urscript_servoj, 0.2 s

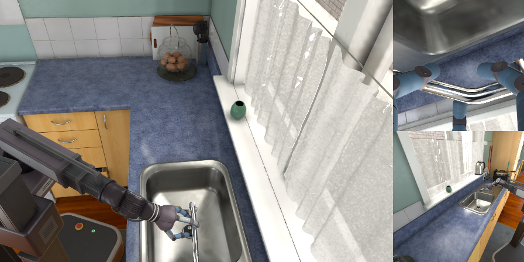R joints 103 53 66 36 -50 -86, -1 -723 1025, 30 -72 -62, 75 -22 62, 49, tips 0 -33 147, 28 17 147, -26 17 146. Torso joints 698. Camera -566 -874 2045, 71 19 -68, 29 -96 4
servoj([1.7953, 0.053, 0.066, 0.6287, -0.8782, -1.5043])
rq_move(167)
set_thumb([0.000, -0.033, 0.147])
set_index([0.028, 0.017, 0.147])
set_middle([-0.026, 0.017, 0.146])
set_torso([0.698])

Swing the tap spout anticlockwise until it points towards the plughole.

servoj([1.8582, 0.029, 0.043, 0.7535, -0.8660, -1.6236])
rq_move(168)
set_index([0.029, 0.017, 0.147])
set_middle([-0.026, 0.016, 0.145])
